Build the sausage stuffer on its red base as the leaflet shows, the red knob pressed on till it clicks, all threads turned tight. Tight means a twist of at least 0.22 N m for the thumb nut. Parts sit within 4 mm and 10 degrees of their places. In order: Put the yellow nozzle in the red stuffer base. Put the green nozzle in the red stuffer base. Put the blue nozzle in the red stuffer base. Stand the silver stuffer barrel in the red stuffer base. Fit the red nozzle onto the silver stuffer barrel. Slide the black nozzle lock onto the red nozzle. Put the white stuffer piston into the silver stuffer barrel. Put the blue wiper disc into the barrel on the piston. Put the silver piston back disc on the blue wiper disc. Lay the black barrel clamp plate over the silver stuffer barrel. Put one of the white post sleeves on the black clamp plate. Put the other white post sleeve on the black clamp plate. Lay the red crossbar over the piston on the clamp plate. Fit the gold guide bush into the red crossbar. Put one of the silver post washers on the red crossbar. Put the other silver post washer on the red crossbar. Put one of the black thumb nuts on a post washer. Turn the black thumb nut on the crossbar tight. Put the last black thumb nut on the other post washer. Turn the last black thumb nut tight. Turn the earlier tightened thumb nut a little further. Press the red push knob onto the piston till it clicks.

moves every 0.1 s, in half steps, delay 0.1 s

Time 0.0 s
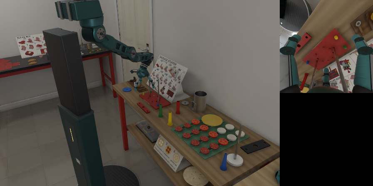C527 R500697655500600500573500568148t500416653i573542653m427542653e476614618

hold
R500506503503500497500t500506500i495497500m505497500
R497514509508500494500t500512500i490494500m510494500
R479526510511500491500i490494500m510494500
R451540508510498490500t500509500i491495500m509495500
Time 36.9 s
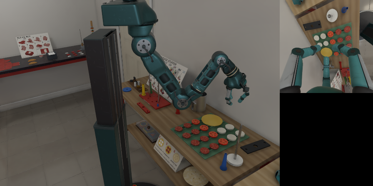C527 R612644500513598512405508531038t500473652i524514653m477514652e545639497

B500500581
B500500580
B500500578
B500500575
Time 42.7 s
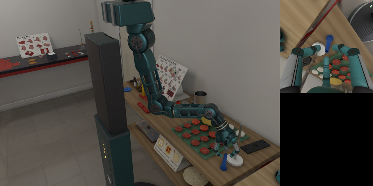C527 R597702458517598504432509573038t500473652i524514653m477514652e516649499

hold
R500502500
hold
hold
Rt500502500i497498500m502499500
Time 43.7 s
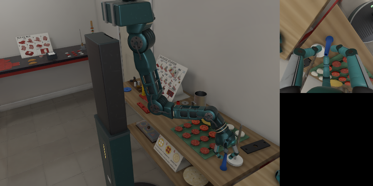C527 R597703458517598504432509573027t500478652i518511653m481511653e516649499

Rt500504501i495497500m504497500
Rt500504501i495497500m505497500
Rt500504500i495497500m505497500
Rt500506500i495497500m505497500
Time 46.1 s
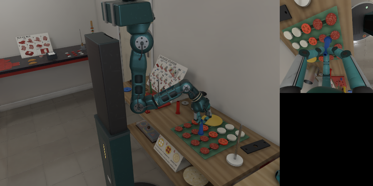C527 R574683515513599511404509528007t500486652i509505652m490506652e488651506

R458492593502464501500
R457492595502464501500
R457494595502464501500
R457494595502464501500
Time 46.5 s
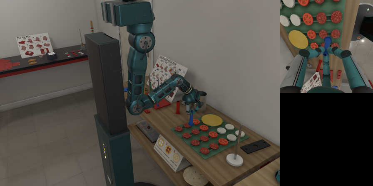C527 R565681535509599514400509501007t500486652i509505652m490506652e486650501

R457496595504464502500
R459496596504466502500t500513493i486491490m514491491
R456496597502466501500i486490490m514491491
R456498597502466501500i486490490m514491491
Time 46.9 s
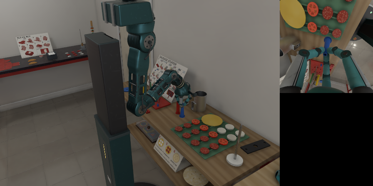C527 R556680553505599516403509478007t500486652i509505652m490506652e492651500

R456500597502466501500i486490490m514491491
R456500597502466501500i486490491m514491491
R454500596502468501500i486490490m514491491
R455502594502470501500i486490490m514490491
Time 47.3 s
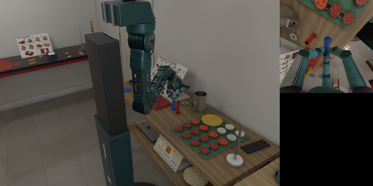C527 R545680577501599517413509452007t500486652i509505652m490506652e499651507

R457504595502470501500i486490490m514490491
R456506597502472501500i486490490m514490491
R454510596502474501500i486490490m514490491
R456514592502478501500i486490490m514490491
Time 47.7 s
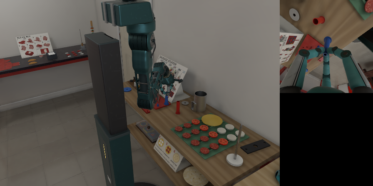C527 R537681595498599516423509436007t500486652i509505652m490506652e503650519

R457516590502480501500i486490490m514490491
R463520580502482501500i486490490m514490491
R472524562502486501500i486490490m513490491
R482528538502492501500i486490490m513490491
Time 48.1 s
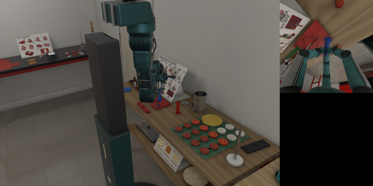C527 R527686615495599516434508425007t500486652i509505652m490506652e504648531

R492526519i486490490m513490491
R498520504i486490490m513490491
R500512500i486490490m513490491
Ri486490490m513490491
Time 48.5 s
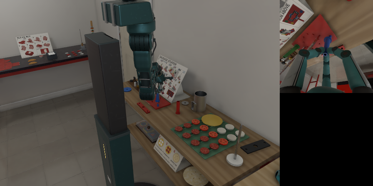C527 R526691617494599516435509424007t500486652i509505652m490506652e504648531

Ri486490491m513490492
Ri486490491m513490492
Ri486490490m513490491
Ri486490490m513490491
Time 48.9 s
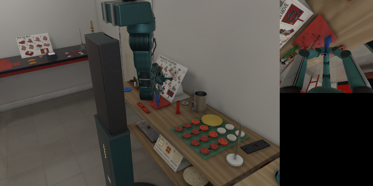C527 R526691618494598516435509424007t500486652i509505652m490506652e504648531

Ri486490490m513490491
Ri486490490m513490491
Ri486489490m513490491
Ri486489490m513490491
Ri486489491m513490492
Ri487489491m513490492
R500502500496498498500i487489490m513490491
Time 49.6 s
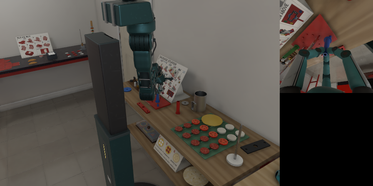C527 R526691617494598516435509424007t500486652i509505652m490506652e504648531

R498506499491498495500i486489490m513490491
R498514499491500495500i486489490m513490491
R498518499493500496500i487489490m513490491
R498520499i487489490m513490491
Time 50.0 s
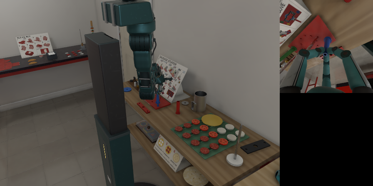C527 R526694617497599510436506423007t500486652i509505652m490506652e504647533

R498522499i487489490m513490491
R501524498i487489491m513490492
R501522498i487489491m513490492
R500518500i487489491m513490492
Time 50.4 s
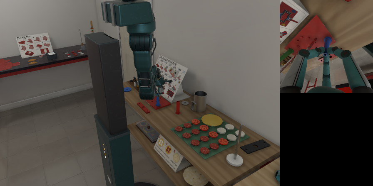C527 R526699617497599510436506423007t500486652i509505652m490506652e504647533

R499512502i487489491m513490491
Ri487489491m513489491
Ri487489491m513489491
Ri487489491m513490492
R500504500i487489491m512490492
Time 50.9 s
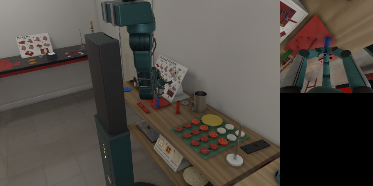C527 R526700617497599510436506423008t500486652i509505652m490506652e504647533

Rt500510495i490491493m510492494
Rt500503498i496497498m503497498
Rt500499500i501500500m499500500
Rt500499500i501501500m499501500
Rt500499500i502501500m498501500
Rt500498500i502501500m498501500
Rt500494500i506504500m494503500
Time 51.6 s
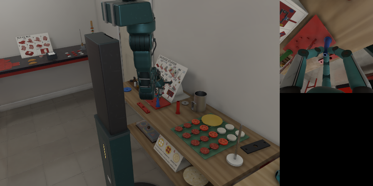C527 R526700617497599510436506423012t500483652i511507652m488507652e504647533

Rt500488500i512507500m490506500
Rt500484500i516509500m486508500
Rt500483500i517510500m484509500
Rt500482500i517510500m483510500
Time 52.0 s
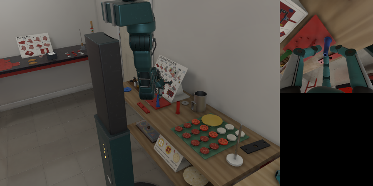C527 R526700617497599510436506423044t500467652i526515652m475514652e504647533

Rt500482500i517510500m483510500
Rt500482500i517510500m483510500
Rt500482500i517510500m483510500
Rt500482500i517510500m483510500
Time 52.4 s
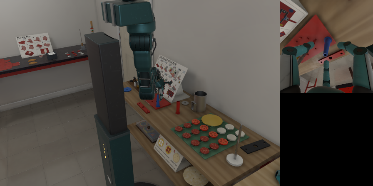C527 R526700617497599510436506423084t500448652i543525652m458525652e504647533

Rt500488500
Rt500494500
Rt500499500
hold
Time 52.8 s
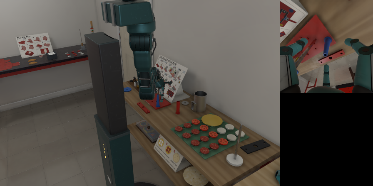C527 R526700617497599510436506423115t500434653i557533652m443533652e504647533

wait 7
R501496498
R500482500
R503464499
R511446497500502500500
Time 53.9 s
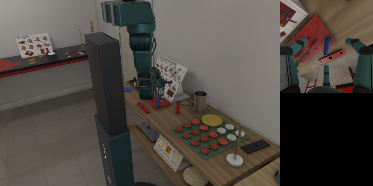C527 R526698617497599510436506423115t500434653i557533652m443533652e504647533

R526438493498506499500
R554440488497512501500
R582450482496516500500
R595460482496518500500
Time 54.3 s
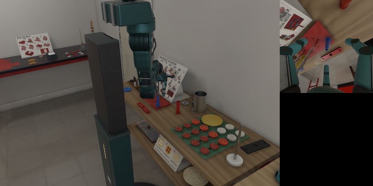C527 R535685615498600509431505428115t500434653i557533652m443533652e508646536

R600468482496520500500
R601476483496524500500
R602480486494526499500
R603484489494524499500
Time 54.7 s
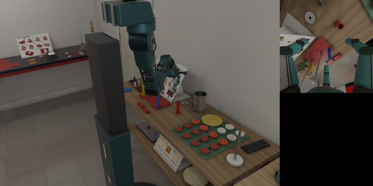C527 R560678610499600506419502442115t500434653i557533652m443533652e517642541

R604488491496524500500
R606494492496524498500
R606500492496524498500
R604508491496522498500
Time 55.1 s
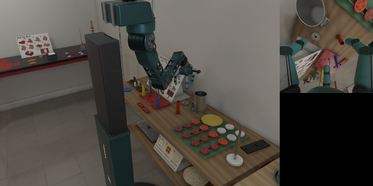C527 R580676608499600503410501456115t500434653i557533652m443533652e529635548

R599516491496520498500
R584526494496516498500
R564534495498510499500
R538532497501506498500
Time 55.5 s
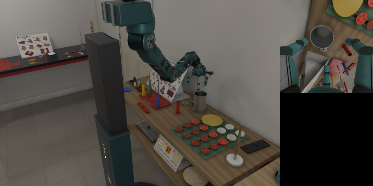C527 R600681606499600500405499468115t500434653i557533652m443533652e541626552

R516528499501504498500
R504520500
R500512500
hold
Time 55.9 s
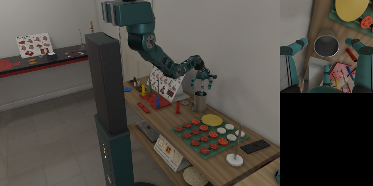C527 R604686606500600500404499471115t500434653i557533652m443533652e542624553

hold
R499500502
hold
hold
hold
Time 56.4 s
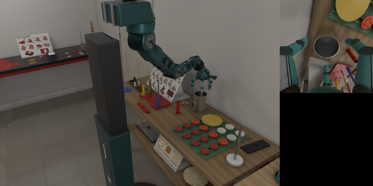C527 R604687606500600500404500471115t500434653i557533652m443533652e542624553

R500512500
R497524501
R497532501
R500534500
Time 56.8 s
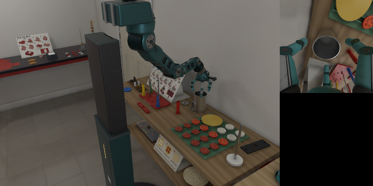C527 R604692606500600500404500471115t500434653i557533652m443533652e542624553

R500530500
R500524500
R500518500501500498500
R500512500
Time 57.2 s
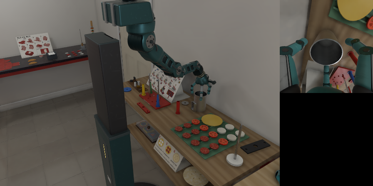C527 R604697606500600500404500471115t500434653i557533652m443533652e543622554

hold
hold
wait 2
Rt500507500i496497500m505497500
hold
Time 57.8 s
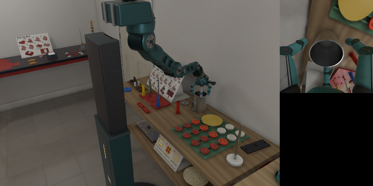C527 R604698606500600500404500471110t500437653i556532652m445532652e543622554

Ri496497500m505497500
Rt500501500i495497500m505497500
Rm505497500
Rt500501500i495497500m505497500
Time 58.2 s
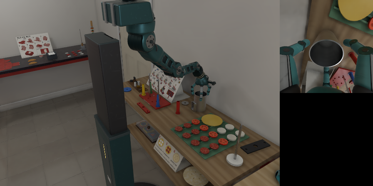C527 R604698606500600500404500471100t500440653i550529652m451528652e543622554

Rt500503500i495497500m505497500
Rt500504500m505497500
Rt500504500i496497500m505497500
Rt500503500i496497500m504497500
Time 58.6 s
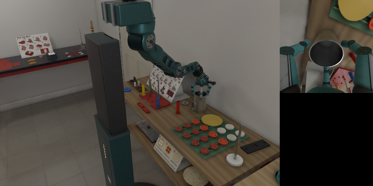C527 R604698606500600500404500471090t500444653i546527652m456526652e543622554

Rt500504500i496497500m500500501
Rt500504500i499500500
Rt500505500
Rt500500499
Rt500510499i486492498m514492498
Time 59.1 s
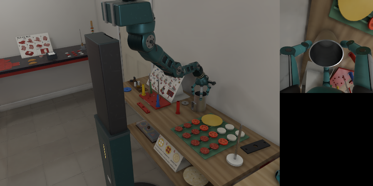C527 R604698606500600500404500471086t500448652i545526652m456525653e543622554

Rt500521496i472484493m527484492
R500500500t500530493i462478487m537479486
Rm536480487
R500490500
R500474500
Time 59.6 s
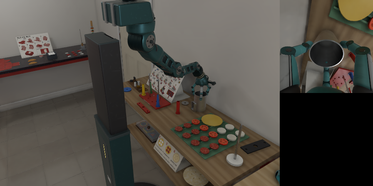C527 R604697606500600500404500471082t500450652i543525652m458524652e543623554

R498452495
R491438482
R479430467499498502500
R464426452
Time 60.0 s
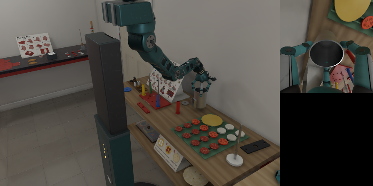C527 R601685602500600500405500470082t500450652i543525652m458524652e539629549

R449428442499496502500
R437436440
R428444444498496504500
R420452449496496503500
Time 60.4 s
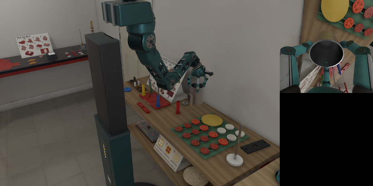C527 R588671590500600500405500468082t500450652i543525652m458524652e530639540

R412460456496496503500
R407468462498496504500
R402476471498494504500
R398484478m535481488
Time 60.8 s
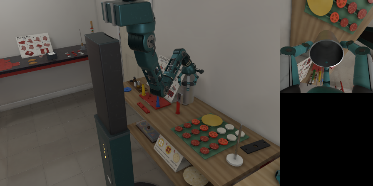C527 R568664582500600500407500464082t500450652i543525652m458524652e519645533

R396492488498496504500m535481488
R395498497498496504500m535481488
R395504506497496501500m536481488
R395508515497496501500m536481488
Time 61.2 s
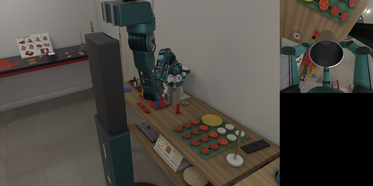C527 R542664581500600499408499461082t500450652i543525652m458524652e509648528

R397514525499496502500m536481488
R402518532501496503500m536482488
R407522539499496502500m536482488
R411526548500496500500m536482488
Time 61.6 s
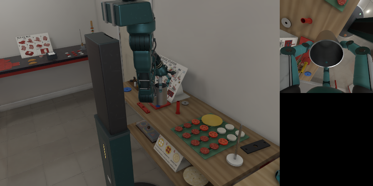C527 R521669589500600498409499458082t500450652i543525652m458524652e501649528

R417528558502496501500m536482488
R424530564501496503500m536482488
R434530574502496501500m536482488
R446530582m536482488
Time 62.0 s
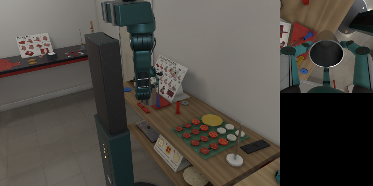C527 R507675602500600499410500456082t500450652i543525652m458524652e496646536

R461528588502498501500m536482488
R477528596502496501500m536482488
R497524600m536482488
R520518599m536482488
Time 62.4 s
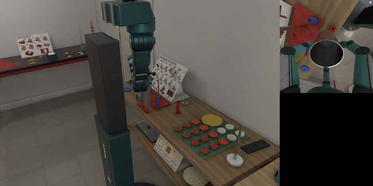C527 R501682623500600499411500454082t500450652i543525652m458524652e493639551

R541510594m536482488
R559504585503500499500m536482488
R568500572m536482488
R571496555m536483488
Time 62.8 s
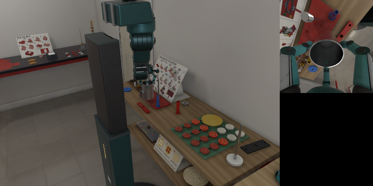C527 R512685641501600499411500454082t500450652i543525652m458524652e498626568

R558500535m536483488
R539508520m536483488
R520512508m536483488
R508508502m536483488
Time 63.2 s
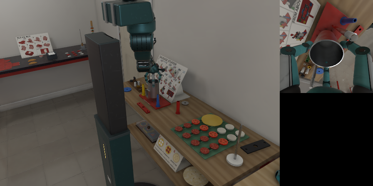C527 R521687647501600500411500454082t500450652i543525652m458524652e502620574

R501504498m536483488
Rt500527494m536483488
Rm537483488
Rm537483488
Rm537483488
